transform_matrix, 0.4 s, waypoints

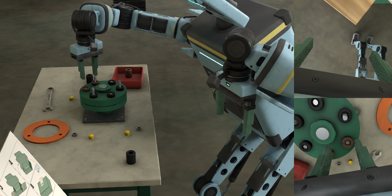R 547 -254 174, -1 0 -100, 97 24 -1, 44. L 362 393 250, 0 0 -100, 0 -100 0, 110. Base. Camera 993 1224 817, -38 -82 -44, -90 43 -2
right matrix: -0.239 0.971 -0.008 0.547 0.971 0.239 -0.004 -0.254 -0.002 -0.008 -1.000 0.174; gripper: 0.044
left matrix: 1.000 0.000 0.004 0.362 0.000 -1.000 0.000 0.393 0.004 0.000 -1.000 0.250; gripper: 0.110
base: 0.000 0.000 0.000

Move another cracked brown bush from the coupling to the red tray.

right matrix: -0.299 0.954 -0.006 0.559 0.954 0.299 -0.003 -0.269 -0.001 -0.007 -1.000 0.172
left matrix: 1.000 0.000 0.001 0.361 0.000 -1.000 0.000 0.393 0.001 0.000 -1.000 0.250
base: 0.000 0.000 0.001
